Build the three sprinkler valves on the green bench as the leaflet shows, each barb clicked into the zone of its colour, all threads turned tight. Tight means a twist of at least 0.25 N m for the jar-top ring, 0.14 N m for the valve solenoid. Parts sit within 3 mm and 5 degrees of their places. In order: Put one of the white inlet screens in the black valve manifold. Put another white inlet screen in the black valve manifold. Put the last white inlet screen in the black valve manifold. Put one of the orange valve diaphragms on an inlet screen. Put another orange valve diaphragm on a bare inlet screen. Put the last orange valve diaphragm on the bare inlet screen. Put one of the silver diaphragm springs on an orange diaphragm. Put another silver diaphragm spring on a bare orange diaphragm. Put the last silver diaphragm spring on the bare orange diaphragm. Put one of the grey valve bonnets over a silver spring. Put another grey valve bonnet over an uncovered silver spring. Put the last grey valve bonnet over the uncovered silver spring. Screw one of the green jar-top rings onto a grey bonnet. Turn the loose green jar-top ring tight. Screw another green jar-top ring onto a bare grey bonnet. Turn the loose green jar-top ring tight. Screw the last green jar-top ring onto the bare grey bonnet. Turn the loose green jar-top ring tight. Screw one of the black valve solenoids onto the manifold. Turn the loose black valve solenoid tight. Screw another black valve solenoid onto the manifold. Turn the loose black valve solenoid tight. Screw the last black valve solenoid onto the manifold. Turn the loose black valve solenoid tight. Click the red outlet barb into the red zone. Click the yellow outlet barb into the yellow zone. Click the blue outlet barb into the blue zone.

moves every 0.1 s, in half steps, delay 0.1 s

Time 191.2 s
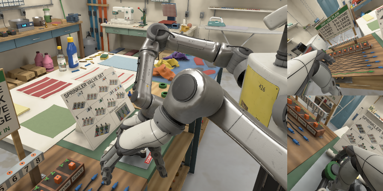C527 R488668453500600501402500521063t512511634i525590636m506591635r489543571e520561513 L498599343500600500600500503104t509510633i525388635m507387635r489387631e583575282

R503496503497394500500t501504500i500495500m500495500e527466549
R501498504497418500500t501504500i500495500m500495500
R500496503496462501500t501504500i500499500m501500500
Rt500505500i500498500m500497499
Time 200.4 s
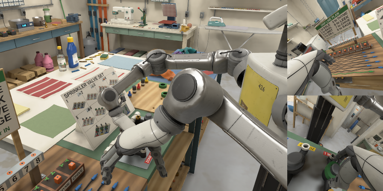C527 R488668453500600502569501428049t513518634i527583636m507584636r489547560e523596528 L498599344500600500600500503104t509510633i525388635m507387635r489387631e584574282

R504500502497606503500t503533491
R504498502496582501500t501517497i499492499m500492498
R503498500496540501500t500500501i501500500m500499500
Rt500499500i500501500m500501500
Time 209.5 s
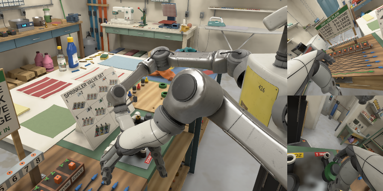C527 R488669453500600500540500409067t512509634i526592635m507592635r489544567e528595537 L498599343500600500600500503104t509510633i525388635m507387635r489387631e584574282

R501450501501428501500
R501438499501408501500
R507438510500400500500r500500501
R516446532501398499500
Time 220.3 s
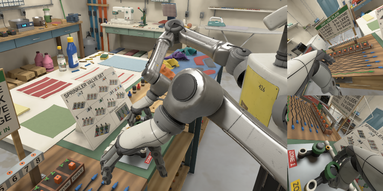C527 R499662481499600500403499477049t513517634i526583635m507583636r489546560e545564557 L498599344500600500600500503104t509510633i525388635m507387635r489387631e583575282

Rt500533492
R504502504t500533492
R504506504t500533492
R503512503t500533492
R503514500t500533492
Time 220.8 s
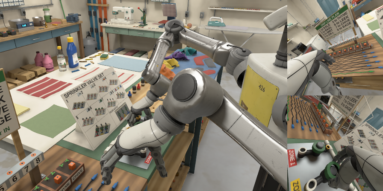C527 R499663481499600500403499477049t513517634i526583635m507583636r489546560e545565557 L498599344500600500600500503104t509510633i525388635m507387635r489387631e583575282

R503514500500498500500t500533492
R503512500t500533492
Rt500533492
Rt500533492
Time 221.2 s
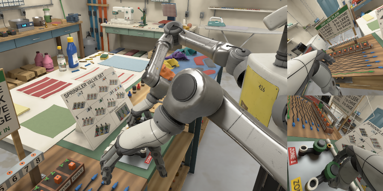C527 R499667481500600500403500476049t513517634i526583635m507583635r489546560e544567557 L498599344500600500600500503104t509510633i525388635m507387635r489387631e583575282

Rt500532492
Rt500533492
R501500501500524500500t500533492e483506485
R501500501500566500500t500533492
R501500501500596500500t500533492e442532445
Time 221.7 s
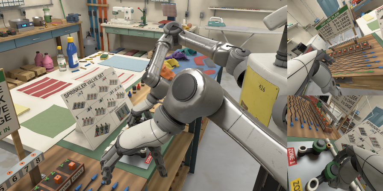C527 R499667481500600500401500484049t513517634i527583635m507583636r489546560e543567556 L498599344500600500600500503104t509510633i525388635m507387635r489387631e583575282

R501502501500604500500t500533492
R503502500500606500500t500533492
R503500500501606499500t500533492
R501500501501604499500t500533492
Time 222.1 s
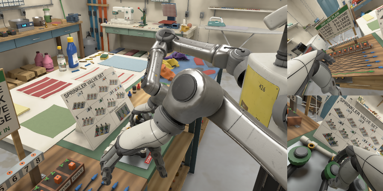C527 R499667481499600498423501564049t513517634i527583635m507583636r489546560e529578540 L498599343500600500600500503104t509510633i525388635m507387635r489387631e583575282

R504502502501604499500t500533492e464532438 Le497504500
R504502502501606499500t500533492i497484497m500485496e468500437
R504500502501604499500t500533492e472484438
R504500502500604500500t500533492e480490453
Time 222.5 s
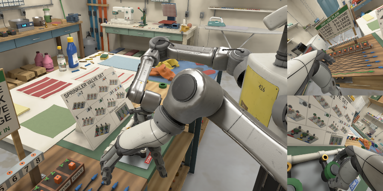C527 R499667481499600499482501598049t513517634i527582635m507583635r489546560e524580530 L498599343500600500600500503104t509510633i525388635m507387635r489387631e583575282

R504500502499604499500t500533492e489502474
R504500502499604499500t500533492
R504500502499604499500t500533492
R504500502497604500500t500533492e508534526
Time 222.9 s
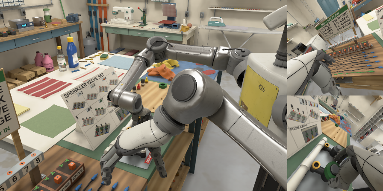C527 R499667481499600500557500582050t513517634i526583635m508583635r489546560e521581525 L498600343500600500600500503104t509510633i525388635m507387635r489387631e583575282

R504502502499604501500t500533492
R504500502500604500500t500533492
R503500500497604500500t500533492
R503502500497604500500t500533492
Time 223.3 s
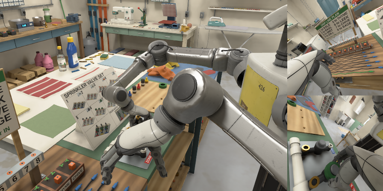C527 R499667481500600501599500516050t513517634i526582635m508583635r489546560e525587532 L498599344500600500600500503104t509510633i525388635m507387635r489387631e584574282

R503500500497604500500t500533492
R503500500497604503500t500533492
R503500500499604501500t500533492
R503500500499604501500t500533492
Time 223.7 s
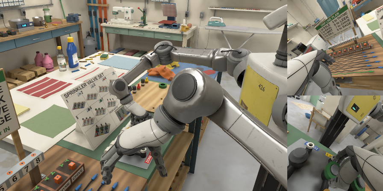C527 R499667481500600501581501441050t513517634i526582635m508583635r489546560e534590547 L498599344500600500600500503104t509510633i525388635m507387635r489387631e584574282

R503500500497604503500t500533492
R501500501497604503500t500533491
R501500501499604501500t500533492
R503500500497580503500t500517498i499492499m500492499
